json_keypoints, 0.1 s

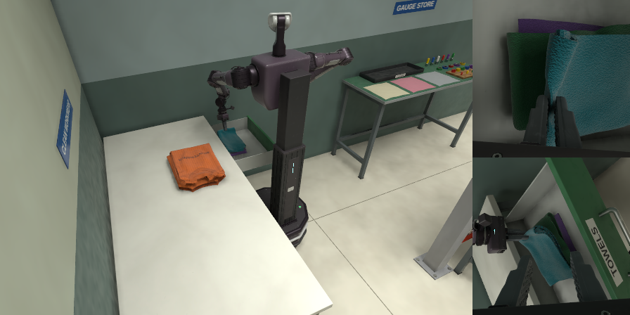R 349 -171 943, 41 62 -67, -38 -55 -74, 40. L 474 158 771, -31 2 -95, -95 4 31, 7. Base. Camera -1276 917 1921, 72 -35 -60, -45 -89 -3
{"right": {"points": [299.3, -244.8, 1023.6, 360.4, -154.3, 965.4, 337.6, -187.5, 920.9]}, "left": {"points": [511.9, 155.1, 884.8, 461.5, 158.4, 775.1, 487.3, 157.4, 766.6]}, "base": [0.0, 0.0, 0.000]}

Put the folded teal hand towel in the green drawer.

{"right": {"points": [299.4, -244.8, 1023.8, 360.5, -154.3, 965.6, 337.7, -187.5, 921.1]}, "left": {"points": [518.8, 154.5, 870.0, 469.9, 158.0, 759.8, 493.8, 157.1, 752.0]}}
